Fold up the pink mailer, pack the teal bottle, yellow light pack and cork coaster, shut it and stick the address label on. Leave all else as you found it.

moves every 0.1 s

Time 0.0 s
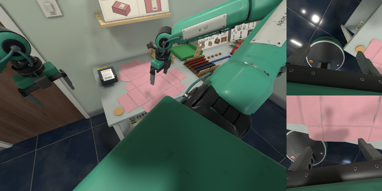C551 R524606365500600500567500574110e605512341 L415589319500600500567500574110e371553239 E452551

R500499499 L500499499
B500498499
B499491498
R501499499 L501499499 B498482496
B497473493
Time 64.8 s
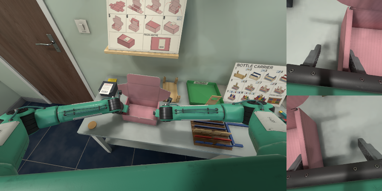C550 R536673349509588546598501479110e619601308 L466674363508588547596505473062e380601298 E496550

hold
R499500499
hold
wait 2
R499479497e502489505 L499482498e496490503
R499458496e505480507 L499462497e492481505
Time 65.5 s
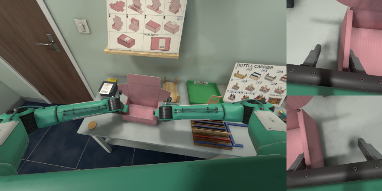C550 R536669349509588546598501479110e619599309 L466671362508588547596506473062e379599298 E496550

R501448496e507478506 L499451496e491478505
R504447496500499499474e509477505 L498451495499499500500e491478504
R514450495499498499500e517474499 L490456490e486479498
R525455493497497500500e527472489 L481465484498498500478e480481490
R536460489496496500500e537469477 L469477475497497499500e473484479
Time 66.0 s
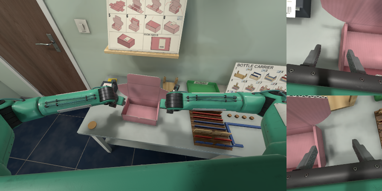C550 R540644346509589545598500482084e629585308 L463648359508588547597505474062e371587297 E496550

R545465487496494499500e543468466 L461486468496496499500e467486469
R549469486496494499500e544469457 L457492464495495500500e466486464
R552471487495494499500e541469451 L455493463495495500500
R552477491494493499500 L455494464495496500500
R554483496494493499500 L454495464495496500500
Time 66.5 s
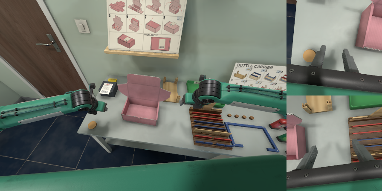C550 R569626340504593537600497495084e652568283 L438641339505592539598503483040e352579276 E496550

R557489501494492499500 L454494464495495499500
R558495505494492499500 L455493464496495499500
R559497507494492499500 L455493464496495500500
R560498508493491499500 L454494463495495500500
R559498507493491499500 L455494464495495500500
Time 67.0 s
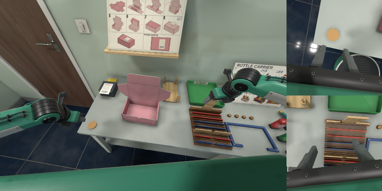C550 R601622343500596527599497511084e661560258 L412638320502595532600500492040e340566245 E496550

R559498507494491499500 L456493464495495500500
R559498507494491498500 L456493464495496500500
R560498507494491498500 L455493463495496500500
R560498508494491499500 L454493463495495500500e507475442
R559498507494492499500 L456493464495495499500
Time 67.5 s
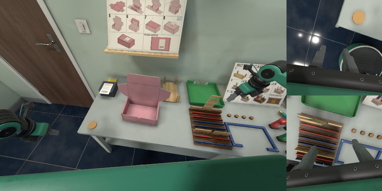C550 R635622348498599515596497529084e662557251 L387634300500597523600500500040e340551212 E496550

R560498507493492498500 L455493464495495499500
R559498507493491498500 L458494466496496500500
R559498508494491498500 L474496479
R555499507494492498500 L491499493499499500500
R533499504496495499500
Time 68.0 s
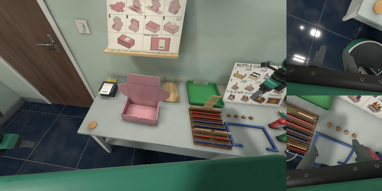C550 R667621352499600503590500544084e661560259 L370632287500598518600499506040e346542194 E496550

R510499501
hold
hold
hold
hold
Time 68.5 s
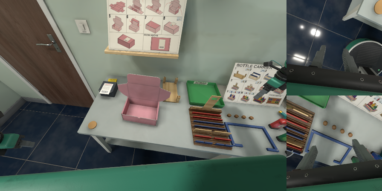C550 R670621352499600502589500545084e661560259 L370632287500598518600499506040e346542194 E496550

R500500501
hold
hold
L499499499
hold
hold
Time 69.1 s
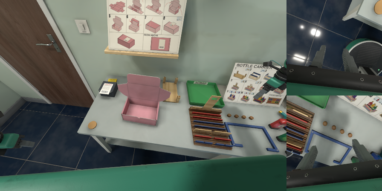C550 R670621353500600502589500545084e661560260 L370632287500598518600499506040e346542194 E496550

B500497499
B500489498
B501478496
B501467493
B501456491
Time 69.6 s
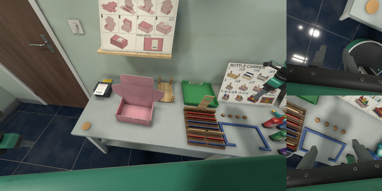C550 R671621353500600502589499545084e659560260 L370632287500598518600499506040e345542194 E496550

B502448489
B502442488
B501439487
L500500499 B501437487
B502437487
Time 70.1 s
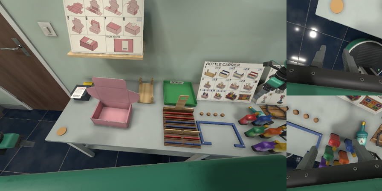C550 R670621353500600502589500545084e657560260 L370632287500598518600499506040e343543193 E496550

B502439487
B502444488
B501452490
B501460491
B501470494
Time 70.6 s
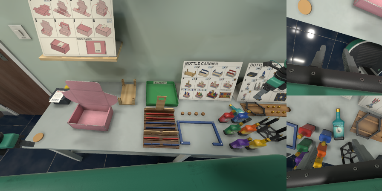C550 R670621353499600502589500545084e658560260 L369632287499598518600500506040e343543194 E496550

B501482496
hold
hold
hold
hold
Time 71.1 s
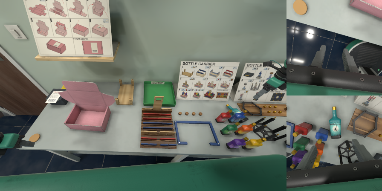C550 R671620353500600502589499545084e662560260 L370632287500598518600499506040e347543195 E496550

hold
hold
hold
hold
R498518505497504498500
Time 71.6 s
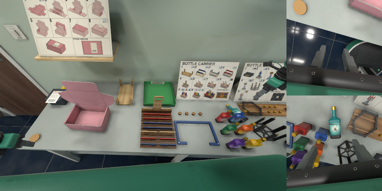C550 R671622353500600501589499545084e661560260 L370632287500598518600499506040e346543195 E496550

R497539511494508497500
R497550509493507497500
R499552502495505497500
R500552498498503498500
R500548498
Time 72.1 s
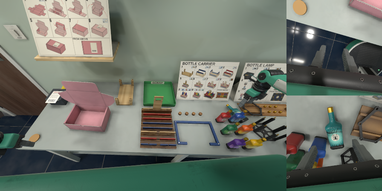C550 R670651356504600492594500535084e657569272 L370632287499598518600499506040e346542194 E496550

R500529498
hold
hold
hold
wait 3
R500498499
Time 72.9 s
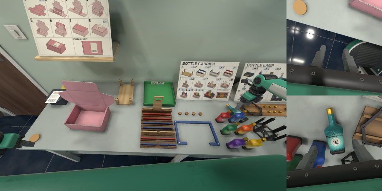C550 R670655356504600492593499536084e656571273 L370632287500598518600499506040e346543194 E496550

hold
hold
R500499499
hold
R501508498
R502525497
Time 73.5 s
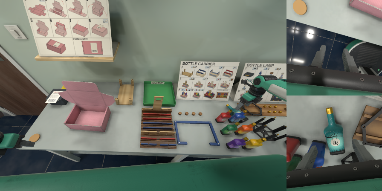C550 R670658356504600492593499536084e656572273 L370632287500598518600499506040e346543194 E496550

R501535498500501501490e493511511
R500536500
R499530501
R499523500
R500512499
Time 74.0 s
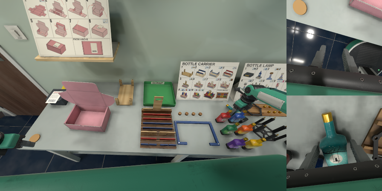C550 R670676356503600492594500535074e652579279 L370632287500598518600499506040e346543194 E496550

R500504499
hold
hold
R499499499501500499471
hold
R500499499500500500500
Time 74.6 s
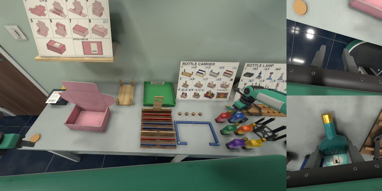C550 R670676356504600493594499535058e652580279 L370632287500598518600499506040e346543194 E496550

hold
R500497500
R502489501
R504478503
R504466503
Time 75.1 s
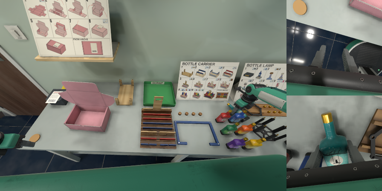C550 R671672357503600493594499535057e652578278 L370632287499598518600499506040e346543194 E496550

R503457501
R502449501
R501444500
R500441499
R498443498
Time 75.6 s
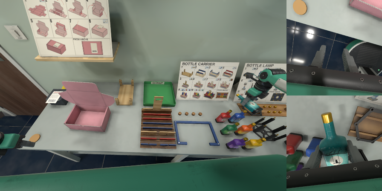C550 R672644357504600493594499535057e657569272 L370632287499598518600499506040e346543194 E496550

R494447494500497500500
R488454488499494500500
R477468477499489501500
R466480467500484501500
R461485461500482500500
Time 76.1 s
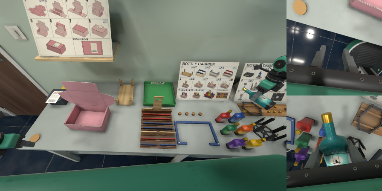C550 R662623348505600493587499550057e661561259 L370632287499598518600499506040e346543194 E496550

R462487461500482500500
R476493476499489501500
R492498491499496501500
R499501499
hold
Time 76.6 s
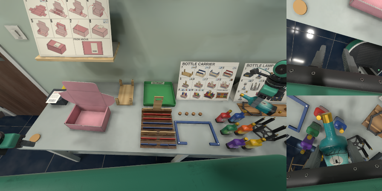C550 R652620338506600494577499564057e663557250 L370633288500598518600499506040e346543195 E496550

hold
hold
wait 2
R500499499
hold
hold
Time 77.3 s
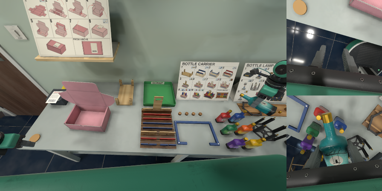C550 R652620337506600494577499564057e663557249 L370632287500598518600499506040e346543195 E496550

B500502499
B500508498
B499518496
B499527494
B499536492
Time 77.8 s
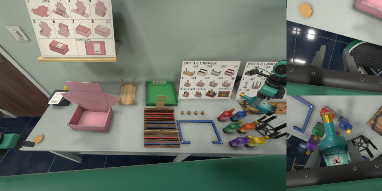C550 R651620337506600494577499564057e663557250 L369632287499598518600500506040e347543194 E496550

B499544491
B499550489
B499556487
B499561487
B499565486
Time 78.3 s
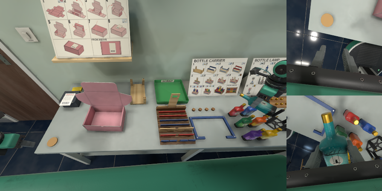C550 R651620337506600494577499564057e665557251 L369632287499598518600500506040e349543194 E496550

B499566485
B499567485
B499566486
R500499499 B498564486
B498561487
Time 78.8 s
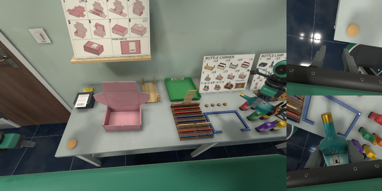C550 R652620337506600494577499564057e666557251 L370633287500598518600499506040e350543194 E496550

B499557488
B499551488
B499544490
B499537492
B500528494
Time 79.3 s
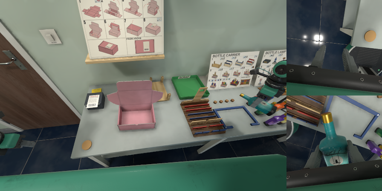C550 R652620337506600494577499564057e665557250 L370633287500598518600499506040e348543195 E496550

B500519496
B500509498
hold
hold
hold
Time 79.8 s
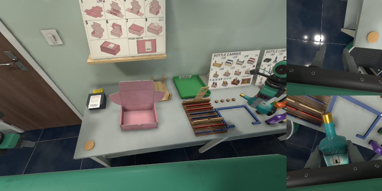C550 R652620337506600494577499564057e662557249 L370632287499598518600499506040e345543195 E496550

hold
hold
hold
hold
R496499499500499500500
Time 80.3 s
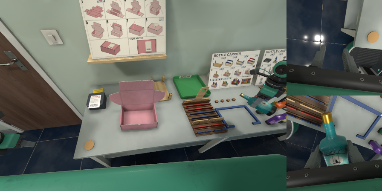C550 R652620337506600494577499564057e662557249 L370632287500598518600499506040e346543195 E496550

R476499496500496500500
R455499493500492500500
R446499492500490500500
R444500492500490500500
R445501492500490500500
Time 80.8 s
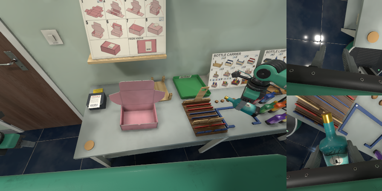C550 R626621334508600495566498575057e662558252 L370633287500598518600499506040e346543195 E496550

R445501492499490501500
R445500492499490501500
R445500492500490500500
R445500492500490500500
R444500493500490501500e489513535
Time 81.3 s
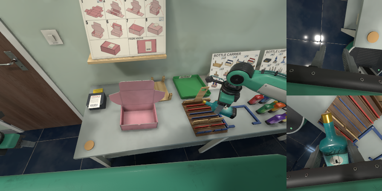C550 R596621330508600496550499587057e659565266 L370633287500598518600499506040e346543195 E496550

R446502495500490501500e484514540
R446506498500490500500e480516545
R448511504500490500500e475520547
R449514508500490500500
R449517510500490501500
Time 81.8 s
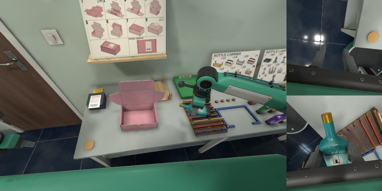C550 R566627332509600498532499595057e647575291 L370632287500598518600499506040e346543195 E496550

R449518511500490501500
R450517511500490500500
R449517511500490500500
R450517512501491500500
R450517511501491501500e456514530
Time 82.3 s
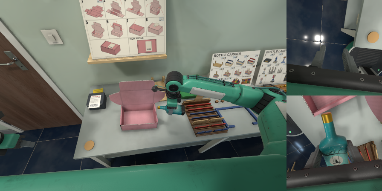C550 R538638338510600499514500599057e624587312 L370633287500598518600499506040e346543194 E496550

R450516509500490501500e455510528
R449514506500491500500
R448511502501492500500
R447509498501492501500
R447508496500493501500
